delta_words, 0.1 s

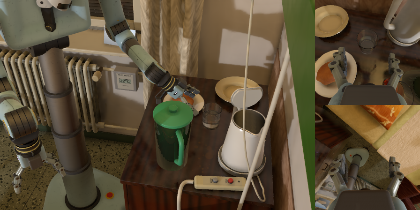R -346 833 669, 0 100 0, -83 0 -55, 104. L 156 961 1172, 75 67 -3, -4 1 -100, 104. Camera 1075, -1 64 77, 100 1 0

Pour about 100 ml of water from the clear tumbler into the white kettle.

R right 0 L away 1 tipaway 0
